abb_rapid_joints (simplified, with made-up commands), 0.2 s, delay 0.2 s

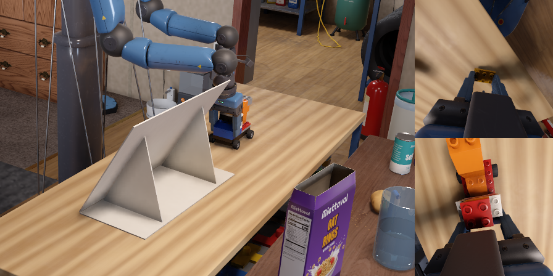R joints -14 8 85 12 -90 -77, 473 -70 915, 0 22 -98, 100 1 0, 63. L joints -4 -17 108 0 -90 -137, 324 198 890, 0 0 -100, -62 78 0, 41. Torso joints 843. Base. Camera 1268 -1771 1687, -41 82 -39, 88 47 7
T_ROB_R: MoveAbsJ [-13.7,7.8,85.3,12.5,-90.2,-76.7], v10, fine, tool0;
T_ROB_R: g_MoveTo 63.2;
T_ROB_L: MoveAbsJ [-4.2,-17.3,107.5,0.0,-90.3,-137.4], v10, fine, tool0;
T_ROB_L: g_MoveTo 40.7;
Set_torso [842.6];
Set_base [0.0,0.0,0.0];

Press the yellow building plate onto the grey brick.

T_ROB_R: MoveAbsJ [-13.6,8.0,84.9,12.6,-89.9,-76.8], v10, fine, tool0;
T_ROB_R: g_MoveTo 53.3;
T_ROB_L: MoveAbsJ [-11.6,-10.1,111.8,-0.1,-101.8,-140.5], v300, fine, tool0;
T_ROB_L: g_MoveTo 1.0;
Set_base [0.0,-0.1,0.0];
